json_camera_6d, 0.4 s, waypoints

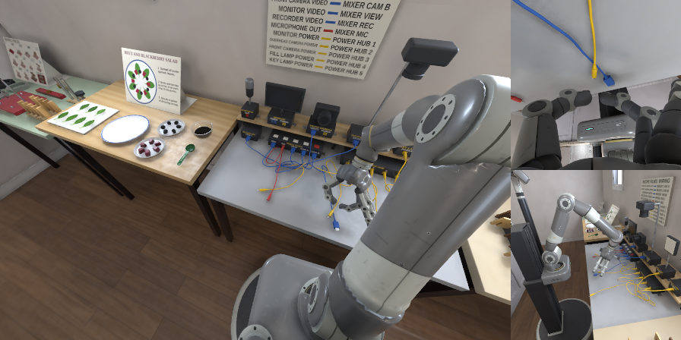R 319 138 693, -25 86 44, 74 47 -48, 12, tips 0 -19 158, 30 125 157, 0 17 160, -30 125 157. Base. Head 16 52. Camera 701, 0 -62 -79
{"arm": {"position": [0.319, 0.138, 0.693], "rotation": [0.620, -0.208, 0.756, 0.742, 0.467, -0.480], "gripper": 0.012, "thumb": [0.000, -0.019, 0.158], "index": [0.030, 0.125, 0.157], "middle": [0.000, 0.017, 0.160], "ring": [-0.030, 0.125, 0.157]}, "base": [0.000, 0.000, 0.000], "head": [0.281, 0.906]}

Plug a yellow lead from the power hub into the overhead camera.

{"arm": {"position": [0.318, 0.153, 0.710], "rotation": [0.674, -0.163, 0.721, 0.680, 0.517, -0.519], "gripper": 0.012, "thumb": [0.000, -0.019, 0.158], "index": [0.030, 0.125, 0.156], "middle": [0.000, 0.017, 0.160], "ring": [-0.030, 0.124, 0.157]}, "base": [0.000, 0.000, 0.000], "head": [0.282, 0.906]}
